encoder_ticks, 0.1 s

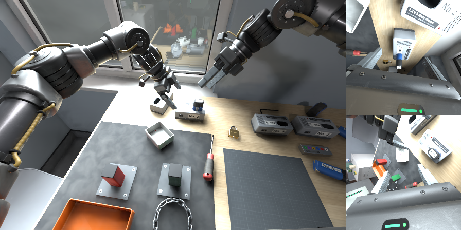R joints 103 38 -83 94 -70 37 -62, 533 -134 240, -12 63 -77, 63 -55 -55, 75. L joints 92 8 -82 67 -71 13 48, 611 -34 121, 1 -50 -87, 97 -21 14, 110. Torso joints 621. Base. Head -2 48. Camera 129 -3 535, 67 -2 -74, -4 -100 0
3220,2476,1101,3113,1248,2469,1341,75,3091,2138,1109,2814,1236,2191,2592,110,621,0,0,2048,2024,2595

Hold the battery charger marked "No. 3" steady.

3270,2431,1002,3068,1249,2486,1405,75,3070,2094,1097,2733,1226,2226,2613,110,621,0,0,2048,2024,2595
